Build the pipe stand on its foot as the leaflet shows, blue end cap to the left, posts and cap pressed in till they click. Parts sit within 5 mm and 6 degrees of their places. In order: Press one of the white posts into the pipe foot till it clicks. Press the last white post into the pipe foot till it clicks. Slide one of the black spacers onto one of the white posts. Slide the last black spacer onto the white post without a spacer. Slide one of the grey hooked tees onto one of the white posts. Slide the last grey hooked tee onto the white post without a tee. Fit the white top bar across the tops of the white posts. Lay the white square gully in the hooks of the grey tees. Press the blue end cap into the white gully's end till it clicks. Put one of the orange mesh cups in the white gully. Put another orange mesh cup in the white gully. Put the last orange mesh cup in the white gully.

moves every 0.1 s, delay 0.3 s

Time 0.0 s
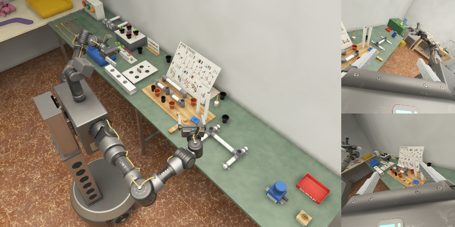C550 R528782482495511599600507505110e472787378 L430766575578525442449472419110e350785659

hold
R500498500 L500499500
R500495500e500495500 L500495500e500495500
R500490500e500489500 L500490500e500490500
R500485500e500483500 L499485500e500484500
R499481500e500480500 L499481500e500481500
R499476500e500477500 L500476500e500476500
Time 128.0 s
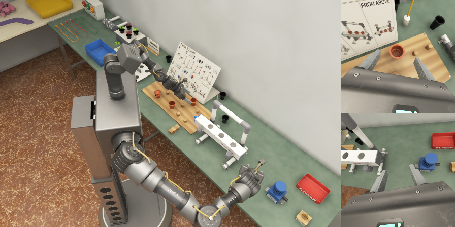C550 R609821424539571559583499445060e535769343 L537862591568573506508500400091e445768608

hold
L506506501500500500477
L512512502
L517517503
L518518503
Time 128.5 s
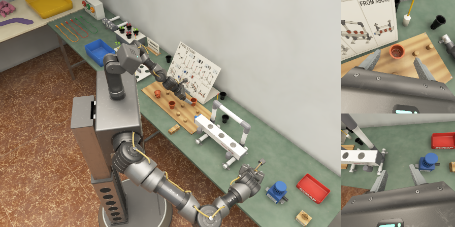C550 R609821424539571559583499445060e535769343 L537862591568573506508500400091e446769608

L515517503
L512513502
L506507501
hold
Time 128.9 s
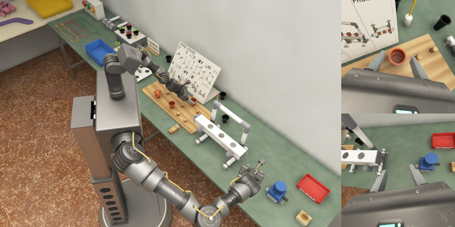C550 R609821424539571559583499445060e535769343 L543868592568573506508500400068e451775605

hold
L500500500500500500477
hold
hold
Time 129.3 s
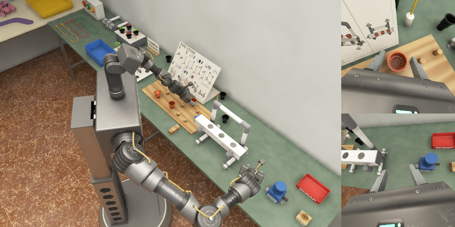C550 R609821424539571559583499445060e535769343 L546872592568573506508500400068e453779602

hold
hold
hold
L499486500
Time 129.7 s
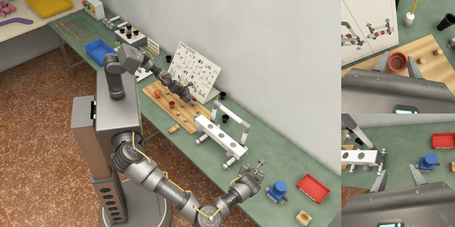C550 R609821424539571559583499445060e535769343 L546872592568573506508500400048e454779602

L499471498500501500500
L497455491499504499500
L494448481499507499500
L493444468499510499500
L493448457499513500500
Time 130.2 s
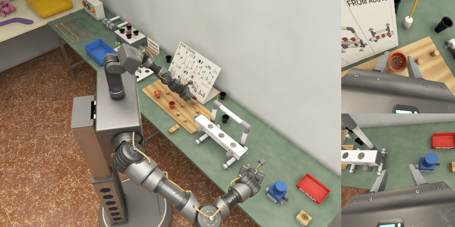C550 R609821425539571559584499445060e535769343 L546867592568573506508500400048e452775604

L494454449498516499500
L497458444498517499500
L500464438498518499500
L503467435498518498500
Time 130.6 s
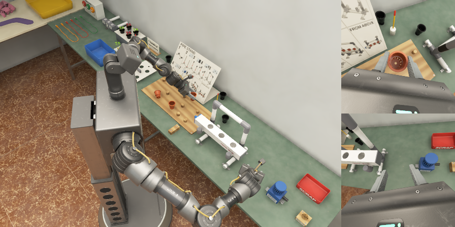C550 R609821424539571559584499445060e535769344 L543845581569573496495499400048e447762610

L507472434498518498500e526507495
L511475435499517499500
L517478435500516499500
L520481436500514499500
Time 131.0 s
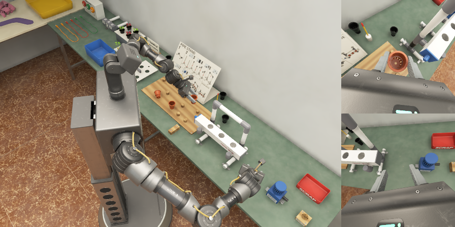C550 R609821424539571559583499445060e535769343 L543830556567571478471497404048e450760611

L524484436500512500500
L528486438501509500500
L532489440501506501500
L535491443502503501500e566504458
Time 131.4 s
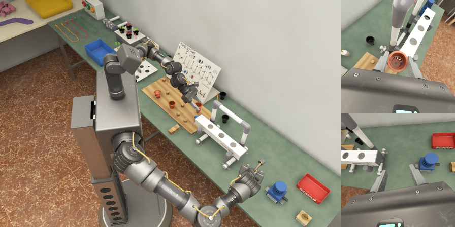C550 R609821424539571559583499445060e535769343 L549820527561569462449497414048e472767603

L539494445502500501500
L542496448502497501500
L544499451502496501500
L547501453502496501500
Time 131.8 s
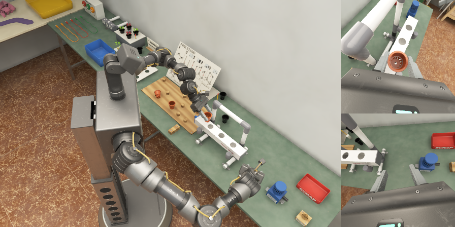C550 R609821424539571559583499445060e535769343 L561816506557571458443498418048e493770590

L547505457
L544508464501498500500
L535512474
L524515484500499500500
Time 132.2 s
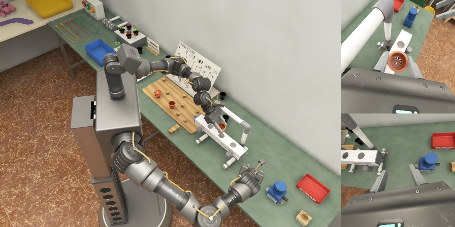C550 R609821424539571559583499445060e535769343 L579816485558573463446499416048e514770568

L512515494
L504513500
L500508501
hold
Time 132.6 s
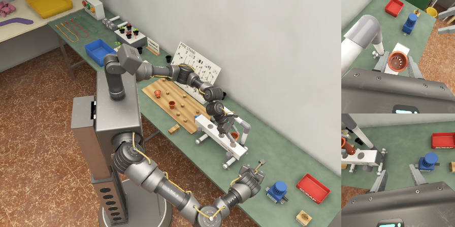C550 R609821424539571559583500445060e535769343 L593820472558574465448500415048e522771552

hold
hold
L500504500501499499500
L499509500
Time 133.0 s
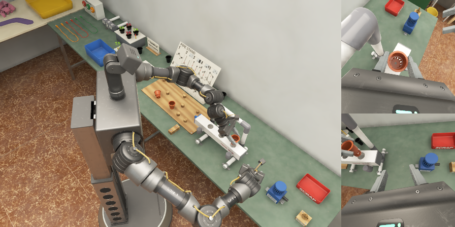C550 R609821424539571559584499445060e535769343 L595824472558573465448500415048e522773551

L499512499
L499511499
L499510499
L500510500
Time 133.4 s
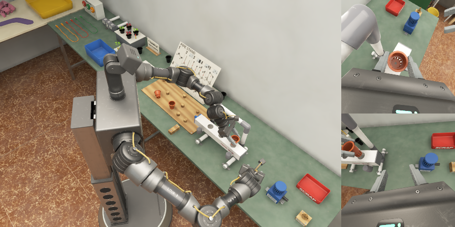C550 R609821424539571559583499445060e535769343 L594825472559573466449501414048e521774551

L500509501
L500509501
L500508501
L500507500
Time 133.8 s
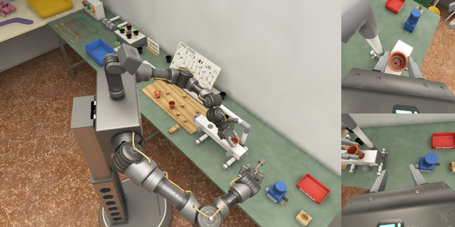C550 R609821424539571559583499445060e535769343 L594830471559573466449501414048e520776550

hold
L500501500
hold
hold
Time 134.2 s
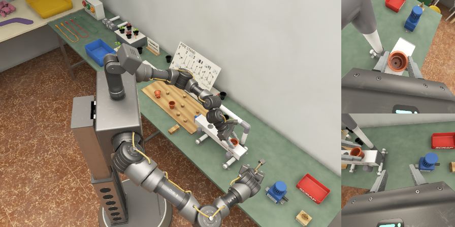C550 R609821424539571559583499445060e535769343 L594833472559573466449501414048e520778550

hold
L499501500500500500518
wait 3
L501499500
hold
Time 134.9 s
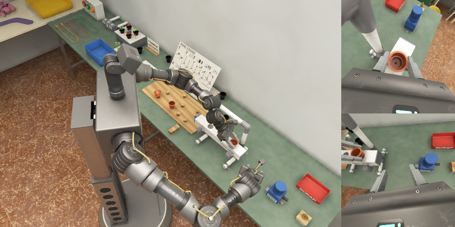C550 R609821424539571559583499445060e535769343 L594833472559573466449501414049e520778550

L499497500
L495488503
L489476507
L480465514
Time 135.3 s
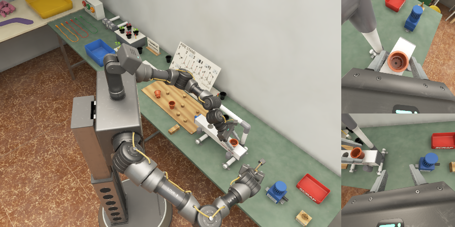C550 R609821424539571559584500445060e535769343 L594833472559573466449501414066e520778550

L471463522500501500500
L463473534500502499500
L456488543499503499500
L453501548499501499500
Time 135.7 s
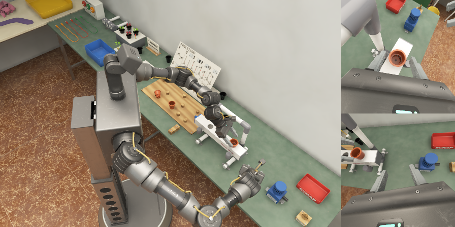C550 R609821424539571559584500445060e535769343 L590825474559573466449501414066e519775555

L453507550498499499505
L454512549498497498500
L454514550498494498511
L456516548498492499500
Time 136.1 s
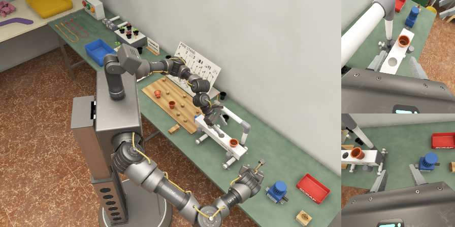C550 R609821424539570559584500445060e535769343 L574818490560572464447501415066e508773574

L457517549498490499507
L457519549499488500500
L457519549499486500506e435493526
L456521550499484500500
